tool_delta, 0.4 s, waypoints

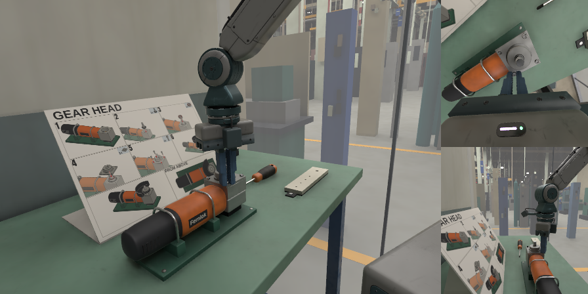R 2 209 528, 0 100 0, 92 0 40, 8. Base. Camera 313, -1 25 97, 100 6 0

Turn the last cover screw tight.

R501498500500500562510
